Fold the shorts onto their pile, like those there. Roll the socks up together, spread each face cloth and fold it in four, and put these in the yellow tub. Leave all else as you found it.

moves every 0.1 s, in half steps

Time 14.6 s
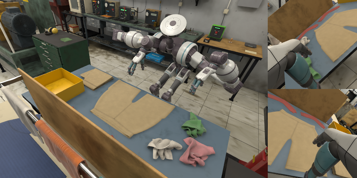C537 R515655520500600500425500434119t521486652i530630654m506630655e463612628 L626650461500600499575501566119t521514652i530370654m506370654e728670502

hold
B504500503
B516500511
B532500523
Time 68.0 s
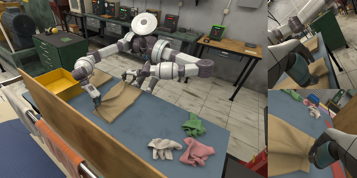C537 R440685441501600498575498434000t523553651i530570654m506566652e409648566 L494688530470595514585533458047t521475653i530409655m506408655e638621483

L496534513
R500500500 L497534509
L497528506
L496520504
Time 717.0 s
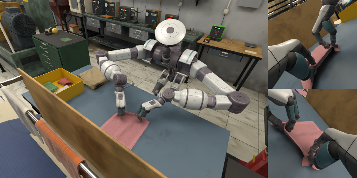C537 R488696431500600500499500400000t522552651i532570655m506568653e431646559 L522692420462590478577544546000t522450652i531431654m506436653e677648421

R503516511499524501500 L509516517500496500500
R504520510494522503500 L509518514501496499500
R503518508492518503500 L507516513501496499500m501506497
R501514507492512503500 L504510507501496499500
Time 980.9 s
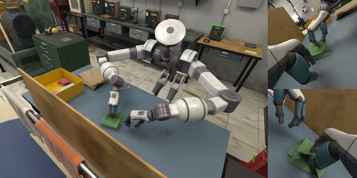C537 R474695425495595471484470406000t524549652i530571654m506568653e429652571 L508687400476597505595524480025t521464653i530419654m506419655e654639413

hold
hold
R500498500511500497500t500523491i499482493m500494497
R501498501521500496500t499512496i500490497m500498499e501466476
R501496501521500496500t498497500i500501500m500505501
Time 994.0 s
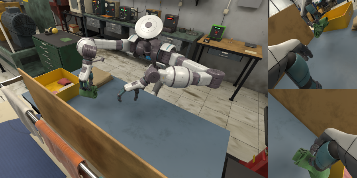C537 R427654452506599514462515409007t521547651i531574654m506574654e396619575 L496664439483598496596518523093t521499653i530386655m505386655e645625456

B500472500
B500476500
B500480500
B500484500
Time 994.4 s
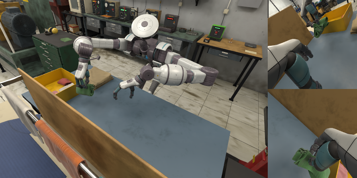C537 R420654457506599514462515409007t521547651i531574654m506574654e388619581 L489664445483598496596518523093t521499653i530386655m505386655e637625462

B500489500
B500494500
hold
hold
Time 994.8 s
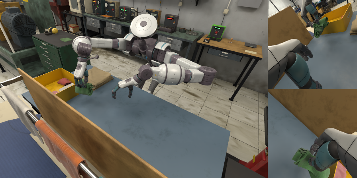C537 R417654459506599514462515409007t521547651i531574654m506574654e386619583 L486664446483598496596518523093t521499653i530386655m505386655e634625464

hold
hold
hold
hold
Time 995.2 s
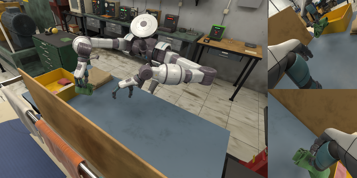C537 R418654459506599514462515409007t521547651i531574654m506574654e386619583 L487664446483598496596518523093t521499653i530386655m505386655e635625464

hold
hold
R487494504500502500500
R473486510500504500500
R455478515501506499500
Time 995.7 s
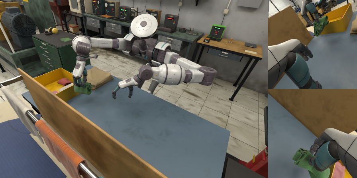C537 R414652460506599514461515409007t521547651i531574654m506574654e385619584 L487664446483598497596518523093t521499653i530386655m505386655e635625464

R444474517501508499500
R432470520501510499500
R427468523500510500500e490482530
R422470525501508501500
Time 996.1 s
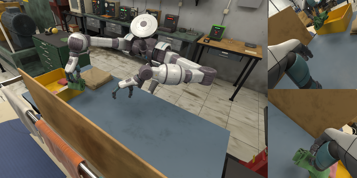C537 R401646464508599514455516412007t521547651i531574654m506575654e384617589 L487664446483598497596518523093t521499653i530386655m505386655e635625464

R422474525503508500500
R422482525501508499500
R420486525500508500500
R417492525501508501500e492498526
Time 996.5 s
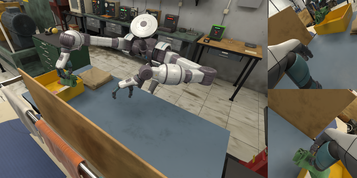C537 R385643469509599515451517415007t520547651i531574654m506575654e382616594 L487664446483598497596518523093t521499653i530386655m505386655e635625464

R415496526501506501500e492494526
R411498528500506500500
R407500529500506500500
R403502531
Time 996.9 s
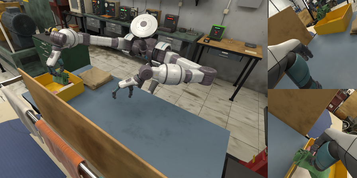C537 R369642474510598515448518416007t520547651i531574654m506575654e380617599 L487664446482598496596518523093t521499653i530386655m505386655e635625464

R398502532501504501500e495502520
R398502532501506501500e496498513
R400500531500506500500e497498509
R404504529500504500500e497500503
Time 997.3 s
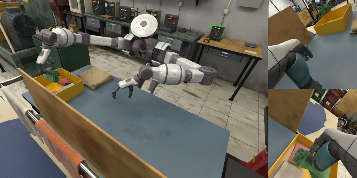C537 R347643481511598515445519418007t520547651i531573654m506575654e379617602 L487664446483598496596518523093t521499653i530386655m505386655e634625464

R408502528500504500500m501490496
R415504526501504501500
R424504523501504501500
R435506518
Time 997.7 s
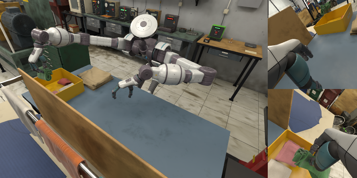C537 R332644486512598516444519420007t520547651i531573654m506575654e380618601 L487664446483598496596518523093t521499653i530386655m505386655e634625464

R445510513501502501500
R451518510501502501500
R453528510
R456538510500502500500e500508494
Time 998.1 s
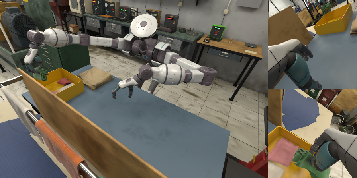C537 R320648489512598516443520421007t520547651i531573654m506575654e380619598 L487664446483598496596518523093t521499653i530386655m505386655e634625464

R462542510
R470540507501502501500
R479536504
R486528500
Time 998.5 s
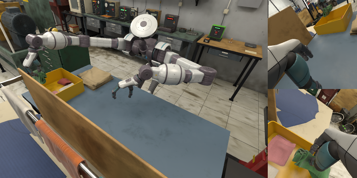C537 R315656490512598517442520421007t520547651i531573654m507575654e380621597 L487664446483598496596518523093t521499653i530386655m505386655e634625464

R492520500
R497510500
R499502501
hold
hold
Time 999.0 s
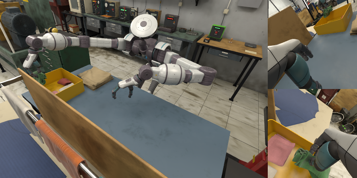C537 R314658490512598517442520421007t520547651i531573654m507575654e380623597 L487664446483598497596518523093t521499653i530386655m505386655e634625464

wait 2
R497510497
R496522496501502499500
R493536493
R491544492501500499500
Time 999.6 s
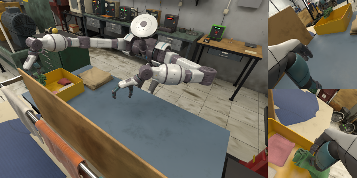C537 R313661489512598517441521422007t520547651i531573654m507575654e380624596 L487664446483598496596518523093t521499653i530386655m505386655e634625464

R491548492
R493548493
R493548496
R496546499501500499500e500514494
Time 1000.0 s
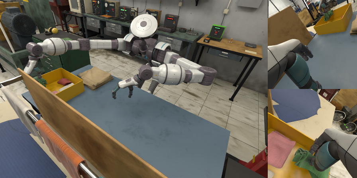C537 R312671488513598517442522421007t520547651i531573654m507575654e380629594 L487664446483598496596518523093t521499653i530386655m505386655e634625464

R499542499
R501540501501500499500
R504540504
R503534506501502499500
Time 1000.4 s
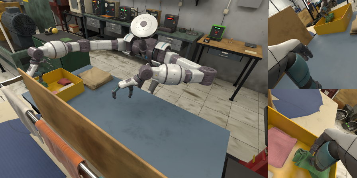C537 R312679488514597518442523422007t520547651i531573654m507574654e380632594 L487664446483598497596518523093t521499653i530386655m505386655e635625464

R506528508
R507526510501500499500
R511522511
R513520515500500500500
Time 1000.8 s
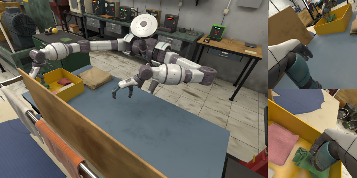C537 R313685490514597519442524422007t520547651i531573654m507574654e379635597 L487664446483598497596518523093t521499653i530386655m505386655e635625464

R516516518499500501500
R517516520
R517514517499500501500
R516514515e493502535
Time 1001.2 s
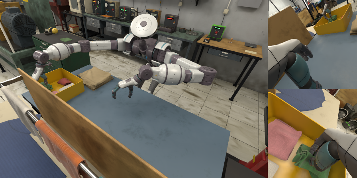C537 R316688494513597518442522422007t520547651i531573654m507574654e377638606 L487664446482598497596518523093t521499653i530386655m505386655e634625464

R516512515497500500500
R516512518497500500500
R514512517496500501500
R514512514
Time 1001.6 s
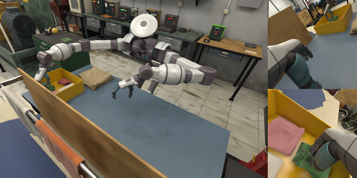C537 R319691497512598516442520421007t520547651i531573654m507574654e375638613 L487664446482598497596518523093t521499653i530386655m505386655e635625464

R511512511496500501500
R509514506496500501500
R504514504494500503500
R504512501496500504500
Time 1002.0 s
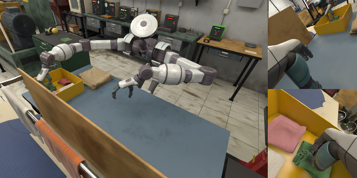C537 R321693498510599513442517421007t520547651i531573654m507574654e375640618 L487664446482598497596518523093t521499653i530386655m505386655e635625464

R503510503
R501508501497500503500
hold
hold
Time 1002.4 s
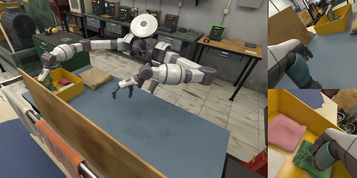C537 R321695499508599511441514420007t520547651i531573654m507574654e374641621 L487664446483598497596518523093t521499653i530386655m505386655e634625464

hold
hold
R500504497494502503500
R499506496489502509500
R497508497483500511500
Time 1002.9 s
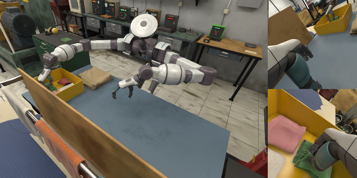C537 R321695498505600506440508420007t520547651i531573654m507574654e374642623 L487664446482598497596518523093t521499653i530386655m505386655e634625464

R497506500483500511500
R499506501489500509500t504516494i499487495m500493497
R500506503494500506500t502503500i499496499m499498499
R501506501t502493502i499503500m499502500
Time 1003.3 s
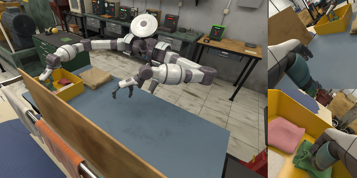C537 R321695498499600499440499420009t520545652i530574654m506575655e374644628 L487664446482598497596518523093t521499653i530386655m505386655e635625464

Rt502493502i499503500
R500504500t502494501i500503500
Rt501495501i500503501m500501500
R500502503497500500500t501494501i500504501m500503500
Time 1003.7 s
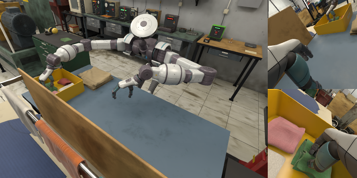C537 R321696498499600499440499420020t522538653i530578655m505577655e374644629 L487664446483598497596518523093t521499653i530386655m505386655e634625464

R501502504
R501504504t500494500i500506500m501505500
R501502504t500497500i500503500m501502500e500492508
R501502504t500494499i500505499m500505500
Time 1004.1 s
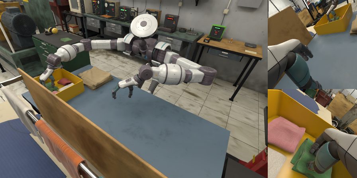C537 R322696498499600498441498420028t522534653i530582655m506582654e374644630 L487664446483598497596518523093t521499653i530386655m505386655e634625464

R501500504t500496500
R501504504t500493500i500507500m500507500
R501502504t500494500
Rt500492500i500507500m500507500
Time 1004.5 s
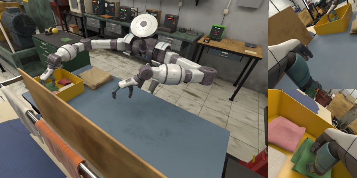C537 R322696499499600498440498420039t522528653i530588654m506588654e374643631 L487664446483598497596518523093t521499653i530386655m505386655e634625464

R503500503i500506500m500506500
Rt500493500i500506500m500506500
R503500503t500493500i500506500m500506500
R503498503t500494500i500505500m500505500
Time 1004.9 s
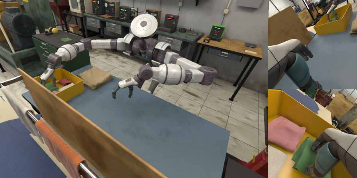C537 R323696500499600498440498420056t522520653i530595654m506596654e374643632 L487664446483598497596518523093t521499653i530386655m505386655e634625464

R503494503i500505500m500505500
R501484501501500499500t500502500i500503500
R500474500504500499500t500509500i500496500m500498500
R500466500t501516499i500490500m500494500
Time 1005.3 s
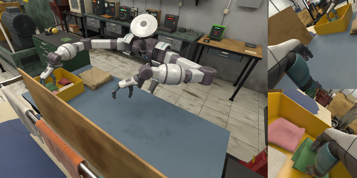C537 R323692500500600500440500420053t522523653i530596654m506597654e374642632 L487664446483598496596518523093t521499653i530386655m505386655e634625464

R501468501503500497500t501522496i500485498m500491499
R501478501t500495500i500501500m500498500
Ri500506501
Rm500503501
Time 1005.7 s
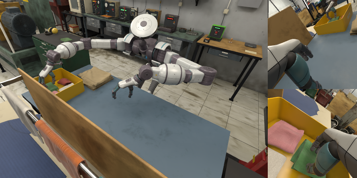C537 R323688500501600500440501420049t522524653i530593654m506594654e374640631 L487664446483598496596518523093t521499653i530386655m505386655e634625464

hold
R500500500
R500496500i500501500
R500488500
R501476501t500498500i500502500m500502500
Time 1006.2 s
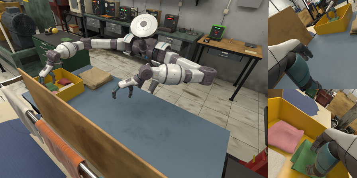C537 R323688500501600500440501420053t522521653i530595655m506595654e374640631 L487664446483598497596518523093t521499653i530386655m505386655e634625464

R504468501503500500500
R504460501504500499500t500498500i500502500m500502500
R507454501503500497500e500476494
R509450503503500497500t500497500i500503500m500503500
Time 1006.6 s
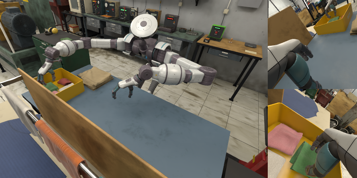C537 R324680501502600502440503420057t522520653i530597655m506597655e374637630 L487664446483598497596518523093t521499653i530386655m505386655e634625464

R514450506503500497500t500497500i500503500m500503500
R518448507504502496500t500497500
R523446508506502497500t500496500i500504500m500503500
R528446508506502497500i500502500
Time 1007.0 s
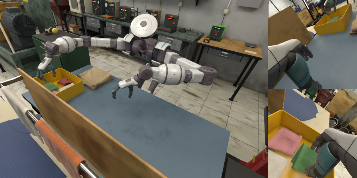C537 R327670502504600504440506420064t521516653i530600655m506600655e374633630 L487664446483598497596518523093t521499653i530386655m505386655e634625464

R533452510504504496500t500495500i500505500m500505500
R534458514503504497500t500498500i500502500m500502500
R534466514503504497500t500496500i500504500m500504500e502480516
R535474515t500498500i500502500m500502500
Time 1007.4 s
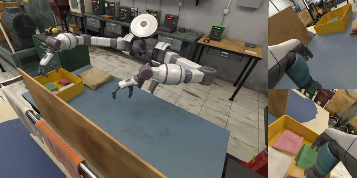C537 R334661505505600506438508422072t521512653i530604655m506604654e374630632 L487664446483598497596518523093t521499653i530386655m505386655e634625464

R540476517503502497500t500495500i500505500m500505500
R543478519t500498500i500502500m500502500
R543480522501502499500t500496500i500504500m500504500
R541486524501504499500t500498500i500502500m500502500
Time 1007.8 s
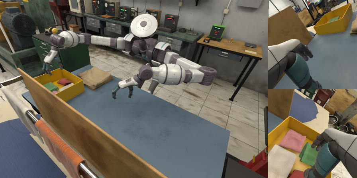C537 R341657508506600507437509423079t521508653i530608655m506608654e374628636 L487664446483598497596518523093t521499653i530386655m505386655e635625464

R538490521t500495500i500505500m500505500
R531494517t500498500i500502500m500502500
R523496511t500496500i500504500m500504500
R514500508501500499500
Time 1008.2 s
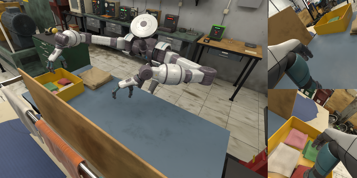C537 R349655512506600507436510424088t521504653i530612655m506612655e374628640 L487664446482598497596518523093t521499653i530386655m505386655e634625464

hold
hold
hold
R510496507t500498500i500501500m500501500 L504496504500498500500t500501500i500499500m500499500
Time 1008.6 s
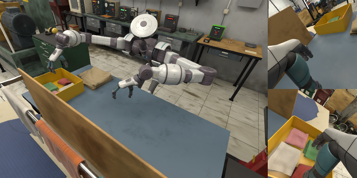C537 R350655513507599508436510424092t521502653i530614655m506614654e374628640 L487664446483598497596518523093t521499653i530386655m505386655e634625464

R521492515499500501500e502492518 L507492510500496500500
R534486528497498503500t500497500i500503500m500503500e503494534 L513486515500492500500t500503500i500497500m501496500
R540482536t500499500i500501500m500502500e505496547 L514484520500490500500t500501500i500499500m501498500
R547482543496498501500t500496500i500504500m500504500 L516482524500490500500t500503500i500496500m500496500
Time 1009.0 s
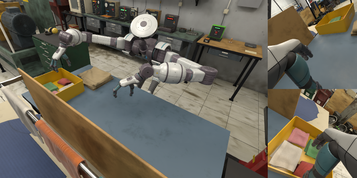C537 R356653517505600506436508423097t521500653i530617655m506617655e375627646 L489662449483598496594518528098t521501653i530383655m506383655e637624465

R550482543496498501500t500499500i500501500m500501500 L517482525499490499500t500501500i500498500m500499500
R554482545497496503500t500496500i500504500m500504500 L519480524499488499500t500504500i500496500m500496500
R554480545499496501500t500499500i500501500m500502500 L519480524499488499500t500501500i500499500m500499500
R554480545499496501500t500495500i500504500m500505500 L519480524500488500500t500504500i500496500m500496500
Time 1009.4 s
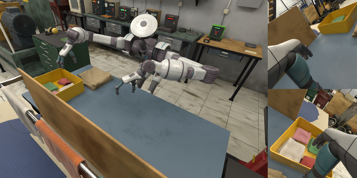C537 R366649526503600504438505422104t521496653i530620655m506620655e376627656 L492658453483598494592518535105t521505653i530379655m506380655e640624467

R553480543497496500500t500499500i499501500m500501500 L520480525501488499500t501501500i500499500m500499500
R551480545496496501500t500496500i499504500m500504500e509496548 L520478525501488499500t501504500i500496500m500495500
R551482545t500499500i500502500m500502500e513492544 L517478525500490500500t500501500i500499500m500498499
R547482541499498501500t501496500i500504500m500505500 L514482523499490499500t500504500i500496500m500496500
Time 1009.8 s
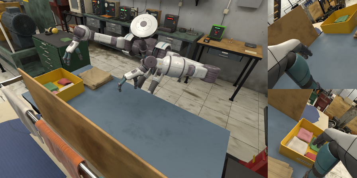C537 R376645535501600501439501421112t521492653i530625655m506624655e379627665 L496654459484598493589518542112t521508653i530376655m506376655e642623469

R540486534499498501500t501499500i500501500m500502500 L513486518499492499500t500501500i500499500m500499500
R528490522t500496499i500504499m500504500 L510490513501494499500t500504499i500497499m500496500
R519494515500498500500t500496499i500503499m500504500 L507492507501496499500t500503499i500497499m500495500
R509496508
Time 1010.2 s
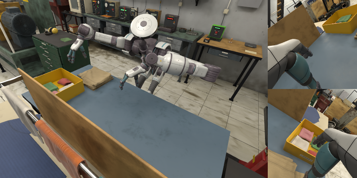C537 R383643540500600500440500420119t521488652i530628654m505629655e380627670 L499651461485598492587517547118t521512652i530376655m506372655e644622470

L500500503
R500500500i500501500
hold
hold
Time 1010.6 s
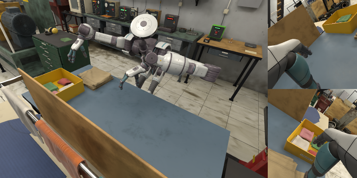C537 R383643541500600500441500420119t521486652i530630653m505630655e380627670 L499651462485599492587517547119t521513652i530370654m506370655e643622470

hold
hold
hold
hold
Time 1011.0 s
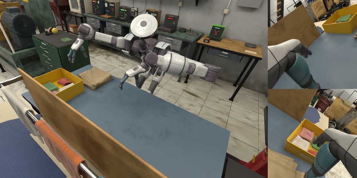C537 R383643541500600500441500420119t521486652i530629654m505630655e380627670 L499651462485599492587517547119t521514652i530370654m506370655e643622470

hold
hold
hold
hold
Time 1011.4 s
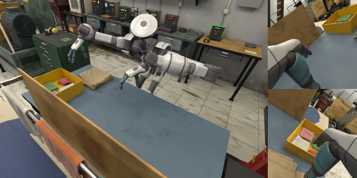C537 R383643541500600500441500420119t521486652i530629654m505630655e380627670 L499651462485599492587517547119t521514652i530370654m506370655e643622470

done
